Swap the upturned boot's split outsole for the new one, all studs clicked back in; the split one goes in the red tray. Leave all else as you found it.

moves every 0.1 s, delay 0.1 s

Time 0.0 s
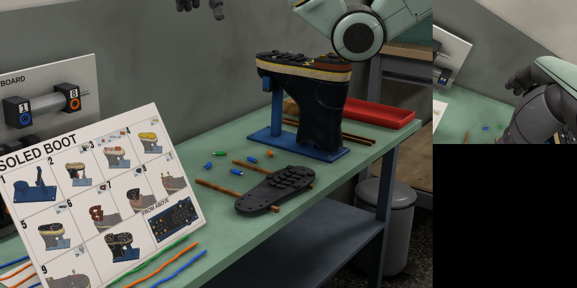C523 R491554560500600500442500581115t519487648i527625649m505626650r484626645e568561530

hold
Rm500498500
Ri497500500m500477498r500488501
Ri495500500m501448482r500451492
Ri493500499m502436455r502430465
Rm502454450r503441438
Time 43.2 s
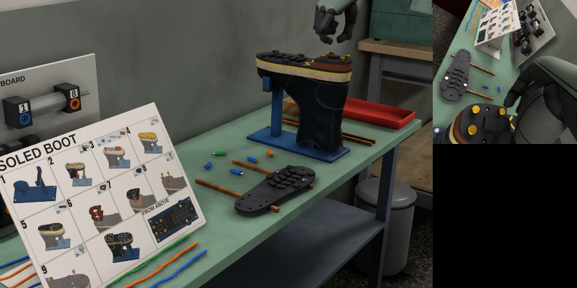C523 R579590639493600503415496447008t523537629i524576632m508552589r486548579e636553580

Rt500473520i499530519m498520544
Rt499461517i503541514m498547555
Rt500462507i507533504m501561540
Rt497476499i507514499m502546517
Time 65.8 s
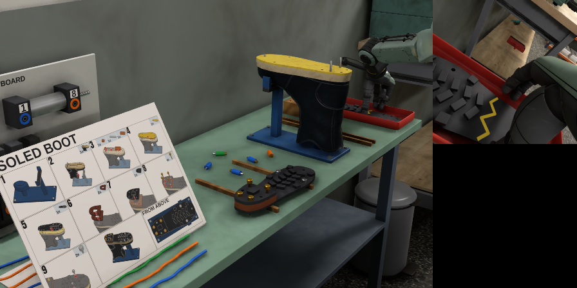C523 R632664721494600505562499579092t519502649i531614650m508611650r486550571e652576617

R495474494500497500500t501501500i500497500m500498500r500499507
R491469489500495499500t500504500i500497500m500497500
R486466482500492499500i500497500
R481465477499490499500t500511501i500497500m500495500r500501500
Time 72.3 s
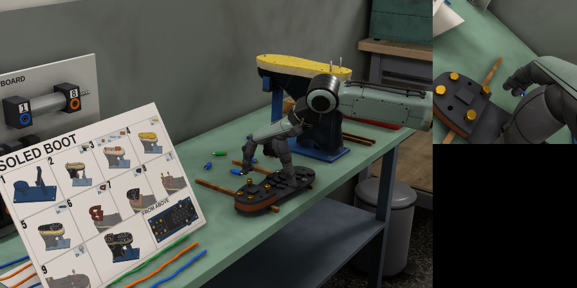C523 R532656569502600505421498561110t519492649i531621650m508621650r486548580e640596526

R500504500t500501500m500499500
R500508500t500504500i500496500m500495500
R500513500
R500516500t500504500m500495500
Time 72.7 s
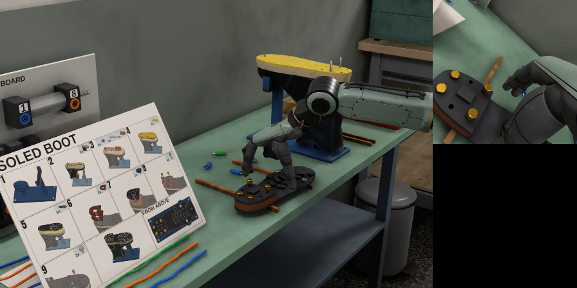C523 R532658569502600505421498561107t519493649i530620651m508619650r486548580e640596526

R500517500499500499500t500503500i500497500
R500515500t500504501i500499500m500498500r500500499
R500511500t500516502i500493501m500492500r500500497
R500508500t500500499i500500499m499500500r500500499
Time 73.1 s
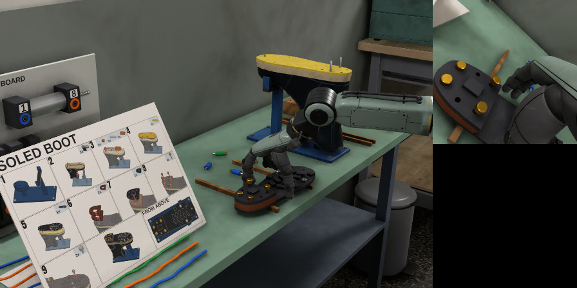C523 R532665569503600504421500561097t519498649i530615651m508614650r486548580e639596527

R500504500t500503500i500499500m500498500
Rt500492498i500502499m500504500r500500502
Rt500495499r500500501
hold
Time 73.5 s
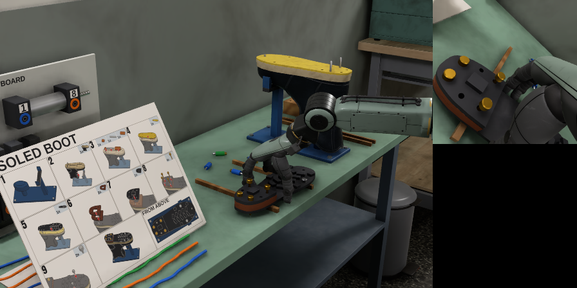C523 R532667569503600505421500561093t519501649i530613650m508613650r486548579e639596527

Rt500501500i500499500m500498500
Rt500505500i500495500m500495500
hold
Rt500505500i500495500m500495500
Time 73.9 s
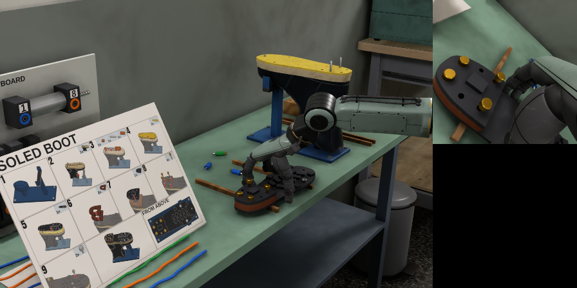C523 R532667569503600505421499561092t519500649i530612650m508611650r486548580e639596527

Rt500505500i500495500m500495500
Rt500505500i500495500m500500499
Rt500501500i501500500m500500499
Rt500509501i500496501m500496500r500500499
Rt501518500i499492500m500490500r500500496
Rt501524499i499488500m500487499
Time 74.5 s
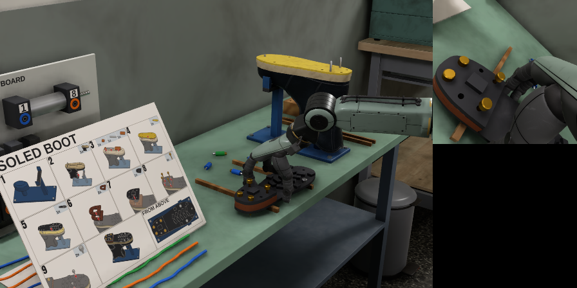C523 R532667569503600505421499561082t519506649i531607650m508608650r486548579e639596527

Ri499488500r500500496
R500496500t501524499i499488500r500500497
R500492500m500488499r500500497
R499486500t501524498r500501497
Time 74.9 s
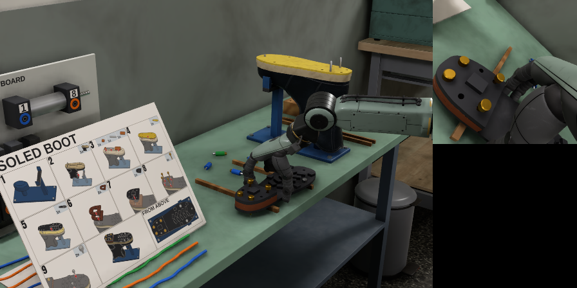C523 R532666569503600504421500561080t520507649i530606650m508607650r486548574e639596527

R499482499
R500481499r500501497
R500484500
R500490500r500501497
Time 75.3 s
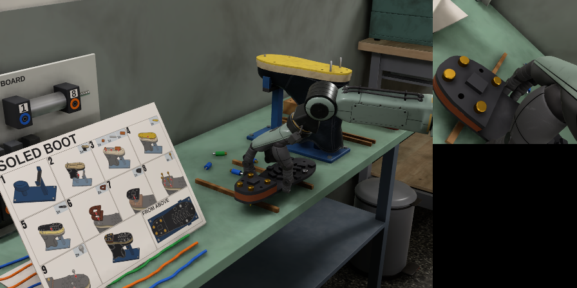C523 R532659568503600505421499561080t520507649i530606650m508607650r486549570e640596527

hold
hold
Rr500502499
hold
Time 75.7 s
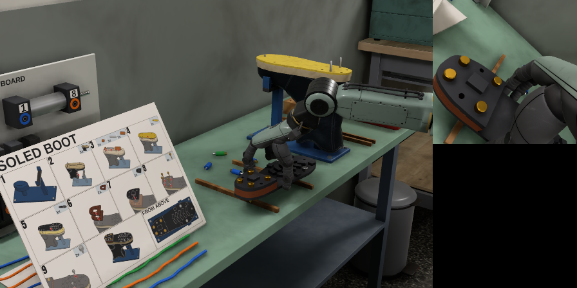C523 R532658568503600505421500561080t520507649i530606650m508607650r486550568e640596527

hold
hold
hold
hold
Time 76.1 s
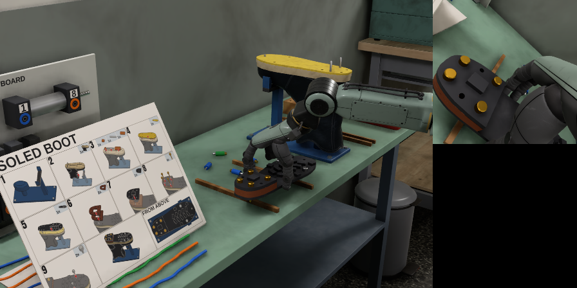C523 R532658568503600505421500561080t520507649i530606650m508607650r486552567e640596527

hold
hold
hold
R501494502501499500500
